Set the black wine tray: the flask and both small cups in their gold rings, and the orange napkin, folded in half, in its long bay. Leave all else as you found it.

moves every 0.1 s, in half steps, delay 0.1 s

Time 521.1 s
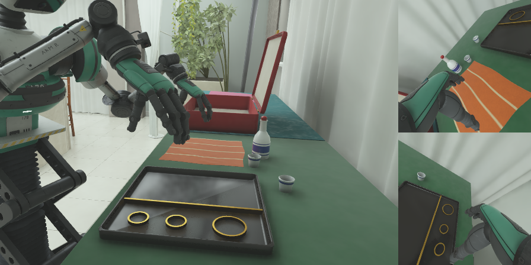C516 R482535382500600500592500460096t515488623i521606624m504606625r487607622l472604602e395528353 L496554502500600500409500541096t515512623i521394624m504394625r487393622l472396602e419555554

hold
B502503505
B508509517
L501500502 B516519534
B523529549
B528537562
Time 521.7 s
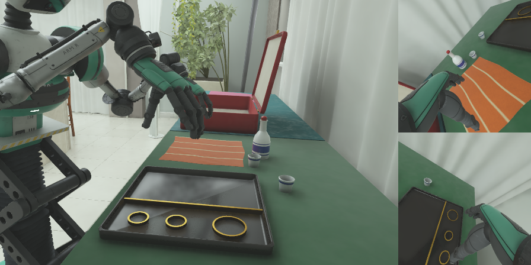C516 R492534392501600500594499466096t515488623i521606624m504606625r487607622l472604602e404528357 L498554513500600501406500535096t515512623i521394624m504394625r487393622l472396602e419555558

B531542570
B532544574
B531543572
B529539567
B525532557
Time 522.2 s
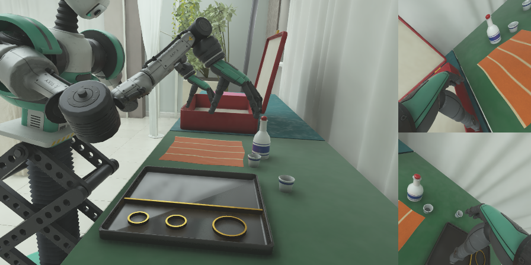C516 R528535443500600500599500490096t515488623i521606624m504606625r487607622l472604602e450528385 L504555561500600500401500511096t515512623i521394624m504394625r487393622l472396602e416555584

B519524543
B511514525
hold
hold
hold
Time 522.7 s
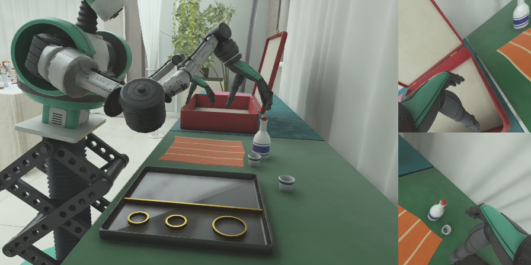C516 R539535467500600499600500500096t515488623i521606624m504606625r487607622l472604602e471528405 L502555582500600500400500501096t515512623i521394624m504394625r487393622l472396602e411555597

hold
hold
hold
hold
hold
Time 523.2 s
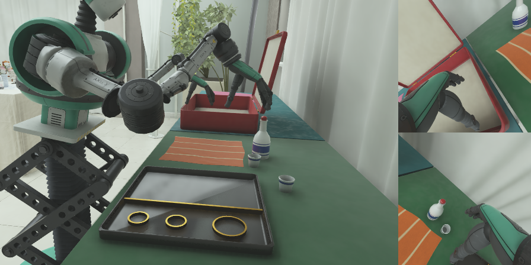C516 R538535466500600500600500500096t515488623i521606624m504606625r487607622l472604602e471528404 L502555581500600500400500501096t515512623i521394624m504394625r487393622l472396602e411555597

R499498498
hold
hold
R504500505500498500500
R517498513500492500500
R533496528501484502500e513502535
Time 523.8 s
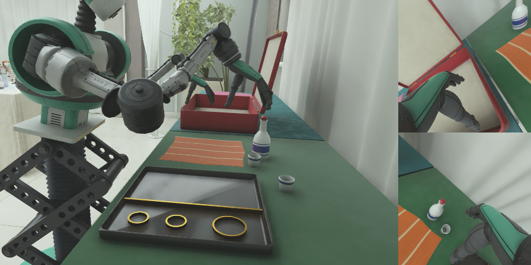C516 R539535466500600500600500501096t515488623i521606624m504606625r487607622l472604602e471528404 L502554581500600500400500501096t515512623i521394624m504394625r487393622l472396602e411555597

R549496543501474502500e519506556
R560502558503468500500e519508570
R561508567502464499500e520504577
R555514568500462497500e515500578
R544520567499464498500e511500572
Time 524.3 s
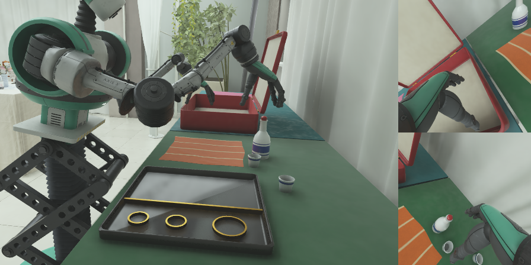C516 R552535479499600501596501526096t515488623i521606624m504606625r487607622l472604602e475528419 L502554581500600500400500501096t515512623i521394624m504394625r487393622l472396602e411555597

R532520556500470497500e507498560
R520518540500480497500e502502543
R510508520500490497500
R502502506
hold
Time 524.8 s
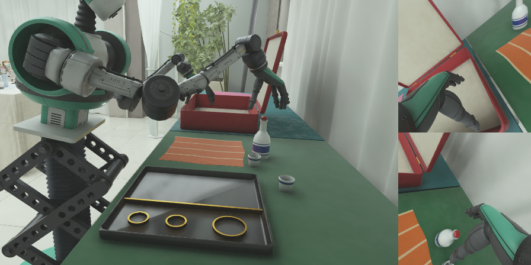C516 R558539490499600500590500544096t515488623i521606624m504606625r487607622l472604602e477528432 L502554581500600500400500501096t515512623i521394624m504394625r487393622l472396602e411555597

hold
R500500500
R502510499t500505501i500495501m500494500r500495500l500496502
R502528496t500511501i500489501m500489500r500489500l500492504
R504542495t500511501i500488501m500488500r500488500l500492504
R502548496t500512500i500488500m500488500r500488500
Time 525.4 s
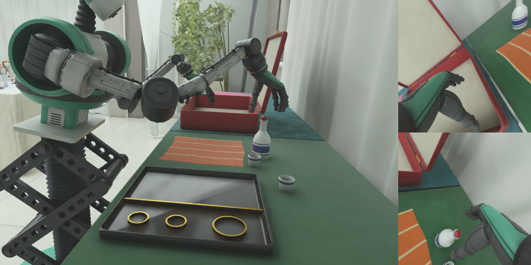C516 R558542490500600500590500544087t515496624i521597626m504598625r488599622l472599605e476529432 L502554581500600500400500501096t515512623i521394624m504394625r487393622l472396602e411555597

R502546499t500512500i500489500m500488500r500488500l501494503
R499546498t500512500i500489500m500488500r500488500l501490503
R499542498t500513500i500489500m500488500r500488500l500486502
R499540498t500511500i500489500m500488500r500488500l500486501
R498530501t500510500i500495500m500495500r500495500l500489500
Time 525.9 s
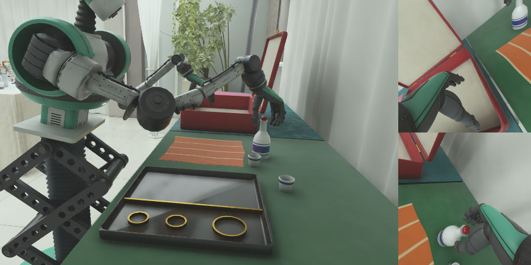C516 R559554489500600500590500544050t515514624i521579626m504580625r488580622l473583609e474535430 L502554581500600500400500501096t515512623i521394624m504394625r487393622l472396602e411555597

Rt500502500i500494500m500495500r500495500l500496500
Rt500502500m500497500r500497500l500497500
R500498500t500501500m500498500
Rt501512498i500494499m500497499
Rt500504500i500494500m500495500r500495500l500496500
